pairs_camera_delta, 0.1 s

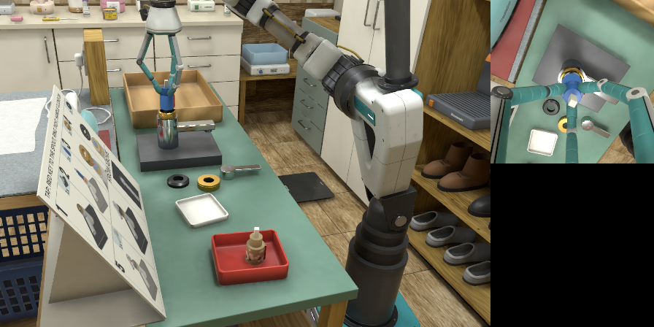R -199 -185 1137, -5 87 48, 97 -8 24, 18, tips 0 -15 198, 14 7 199, -14 7 199. Base. Camera 585, 5 -87 -48

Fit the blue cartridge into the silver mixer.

position x=+0 y=+3 z=+2 rotation rx=-0.1 ry=+2.0 rz=+1.1 grip=-14 thumb thumb_x=+0 thumb_y=+12 thumb_z=-4 index index_x=-17 index_y=-9 index_z=-7 middle middle_x=+17 middle_y=-11 middle_z=-7 | base forward=+0 left=+0 turn_left=+0.0
